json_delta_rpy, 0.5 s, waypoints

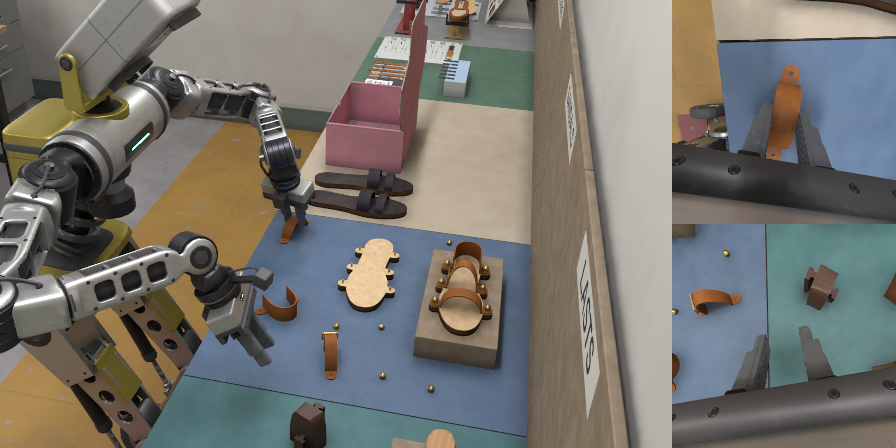R 439 -288 135, 49 9 -87, 17 -98 0, 33. L 335 275 33, 8 30 -95, 97 -26 0, 25. Base. Camera 743 -1198 965, -18 83 -53, 97 22 2

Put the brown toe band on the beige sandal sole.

{"left": {"position": {"x": 15.2, "y": -12.9, "z": 26.3}, "rotation": {"roll": 0.0, "pitch": 0.3, "yaw": -7.1}, "grip": 0.14}}
